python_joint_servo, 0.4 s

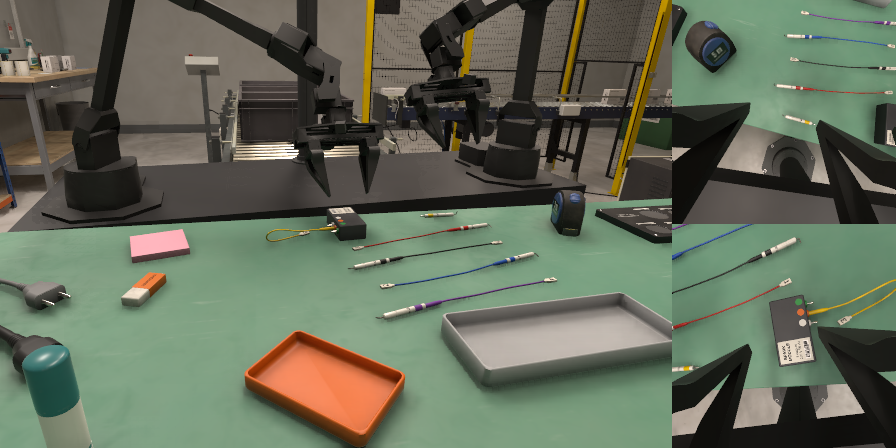R joints 69 21 94 146 -57 84, 319 -60 65, 51 2 -86, 3 -100 0, 64. L joints 68 2 107 146 -64 77, 301 151 135, 53 4 -85, -5 -100 -8, 64. Camera 968 -283 275, -89 28 -37, 29 96 2
right.servo_j([1.204, 0.366, 1.644, 2.552, -0.991, 1.468])
right.gripper.move(0.064)
left.servo_j([1.184, 0.037, 1.875, 2.544, -1.117, 1.344])
left.gripper.move(0.064)

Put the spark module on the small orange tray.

right.servo_j([1.199, 0.396, 1.656, 2.540, -0.967, 1.522])
